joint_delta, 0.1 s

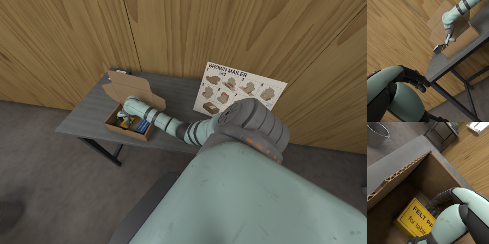R joints 30 13 -7 75 41 -73 13, 570 -193 816, 0 0 -100, 95 31 0, 44, tips 13 8 104, 18 64 105, 3 65 105. L joints -23 16 26 134 101 -86 -24, 289 292 936, 32 -27 -91, -70 58 -42, 59, tips 13 -3 104, 18 -75 105, 4 -75 105. Torso joints 309. Base. Head -52 53. Camera 69 -58 1428, 33 -48 -82, -78 -62 5

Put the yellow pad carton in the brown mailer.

R499500500502500499501488t500500500 L500500500500500500500499t500500500i500500500m500500500 B500500500
